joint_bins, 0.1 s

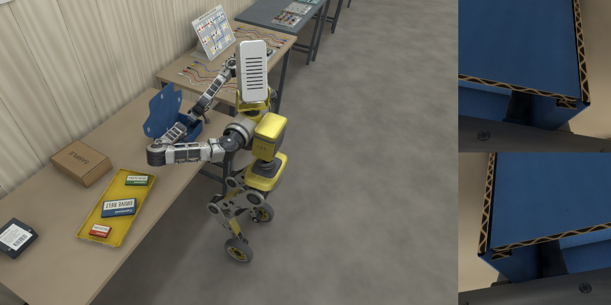R joints 98 29 -112 115 -120 69 -87, 455 -73 24, 45 3 -89, -5 100 1, 13. L joints 100 46 -115 124 -124 69 -90, 443 171 25, 47 3 -88, -5 100 0, 10. Torso joints 319. Base. Camera -373 1042 1199, 31 -62 -72, -88 -47 3

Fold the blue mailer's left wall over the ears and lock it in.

128 128 128 128 128 128 128 30 127 128 127 127 127 127 128 21 128 128 128 128
